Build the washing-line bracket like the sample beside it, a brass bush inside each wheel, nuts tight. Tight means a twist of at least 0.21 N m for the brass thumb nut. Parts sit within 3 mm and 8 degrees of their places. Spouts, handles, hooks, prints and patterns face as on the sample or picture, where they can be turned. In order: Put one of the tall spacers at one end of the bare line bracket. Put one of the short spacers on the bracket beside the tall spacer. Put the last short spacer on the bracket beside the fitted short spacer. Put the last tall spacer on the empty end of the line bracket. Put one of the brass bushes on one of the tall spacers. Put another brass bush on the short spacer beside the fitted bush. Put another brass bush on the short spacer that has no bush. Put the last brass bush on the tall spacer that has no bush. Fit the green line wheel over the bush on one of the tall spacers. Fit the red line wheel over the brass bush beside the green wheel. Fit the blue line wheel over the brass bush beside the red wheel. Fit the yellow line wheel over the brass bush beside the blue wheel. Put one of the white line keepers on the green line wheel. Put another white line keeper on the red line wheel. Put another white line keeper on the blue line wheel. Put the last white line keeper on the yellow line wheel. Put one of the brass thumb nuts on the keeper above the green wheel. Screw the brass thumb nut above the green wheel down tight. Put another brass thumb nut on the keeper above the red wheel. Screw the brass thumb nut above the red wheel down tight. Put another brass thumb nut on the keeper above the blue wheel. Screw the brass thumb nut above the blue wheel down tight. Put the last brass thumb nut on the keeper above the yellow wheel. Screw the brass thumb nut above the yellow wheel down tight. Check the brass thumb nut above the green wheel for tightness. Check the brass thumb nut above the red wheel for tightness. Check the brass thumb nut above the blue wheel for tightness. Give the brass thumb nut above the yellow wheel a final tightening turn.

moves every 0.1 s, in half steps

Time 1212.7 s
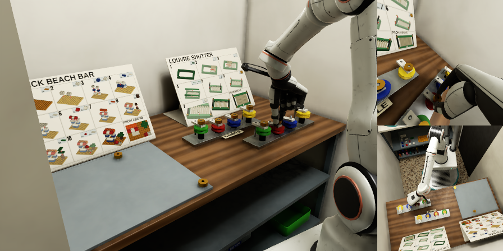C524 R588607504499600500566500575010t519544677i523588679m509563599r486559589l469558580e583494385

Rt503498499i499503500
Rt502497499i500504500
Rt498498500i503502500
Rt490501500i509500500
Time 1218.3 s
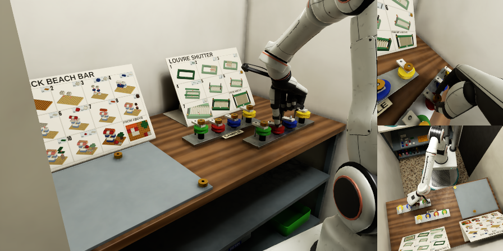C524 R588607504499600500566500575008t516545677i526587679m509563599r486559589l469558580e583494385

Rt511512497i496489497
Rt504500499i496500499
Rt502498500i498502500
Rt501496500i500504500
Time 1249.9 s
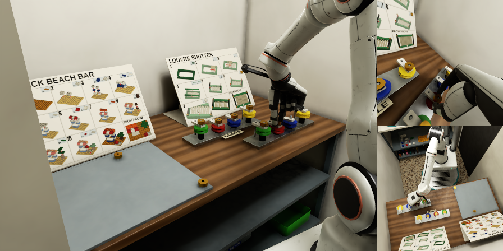C524 R588608504499600500566500575014t520541676i523590678m509563599r486559589l469558580e582494385

Rt488502500i512499500
Rt483507500i515494500
Rt486509500i513492500
Rt495509500i505491500
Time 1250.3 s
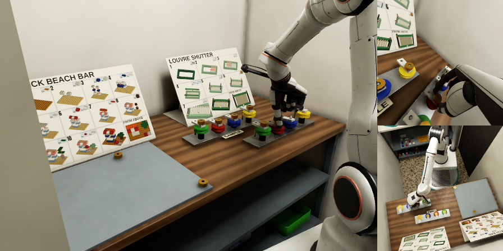C524 R588608504499600500566500575005t502548677i540584679m509563599r486559589l469558580e582494385

Rt504511499i497490498
Rt509512499i493488497
Rt510507500i494492498
Rt510506500
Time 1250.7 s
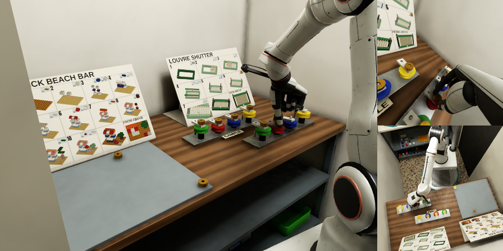C524 R588608505499600501566500575000t505552677i536580679m509563599r486559589l469558580e582494385

R501500498t511506499i496493497
Rt512506498i495494497
Rt513506498i493494497
Rt514507498i493494497
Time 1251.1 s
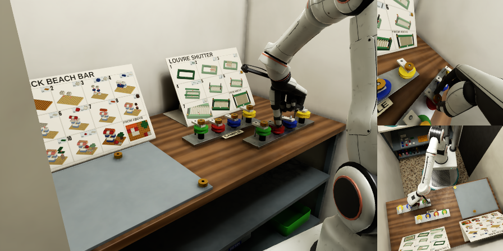C524 R588608505499600501566500575004t509548677i531584679m509563599r486559589l469558580e582494385

Rt514508498i493492497
Rt514510497i494491496
Rt513511497i496490497
Rt507499500i497501500
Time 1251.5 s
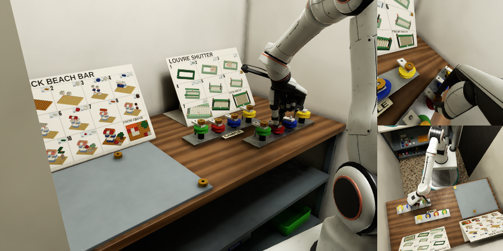C524 R588608505499600500566500576009t518545677i523587679m509563599r486559589l469558580e582494385

Rt504497500i498504500
R501498498500502500500t502496500i499505500
Rt498497500i503503500
Rt491500500i510500500
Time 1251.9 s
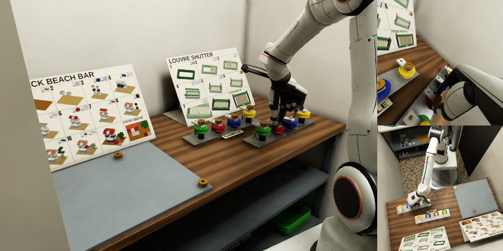C524 R588608504499600500566500575015t519541677i524591679m509563599r486559589l469558580e582494385

Rt485505500i515495500
Rt484509500i514492500
Rt491509499i508492499
Rt500510499i500491498
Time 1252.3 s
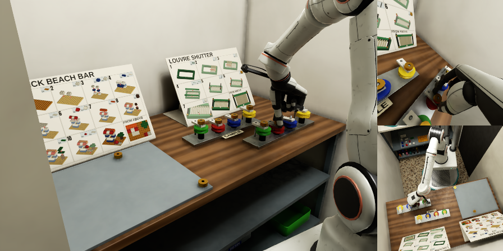C524 R588608504499600500566500575002t502550677i540583679m509563599r486559589l469558580e582494385

Rt508511499i495489498
R499500497t509511499i493488497
Rt510506499i496493498
Rt510506499i495494497
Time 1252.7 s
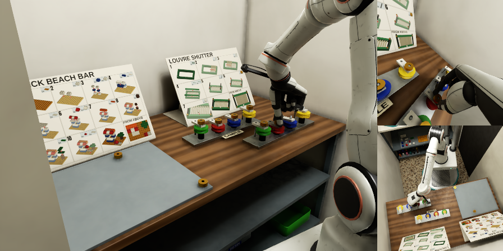C524 R588608505499600501566500575000t505552676i537579678m509563599r486559589l469558580e582494385

Rt512505499i495494497
Rt513505499i494495497
R501500498498500499500t515505498i493494497
Rt516506498i493494497
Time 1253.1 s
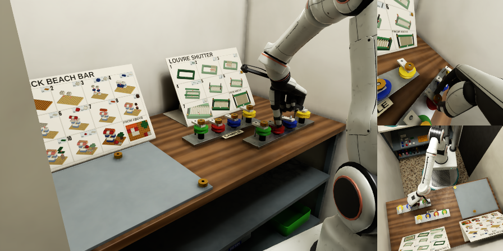C524 R588608505500600500566500575004t508548676i530584678m509563599r486559589l469558580e582494386

Rt516508498i493492497
R502498496t515509498i495491497
Rt514510498
Rt509507498i498493498
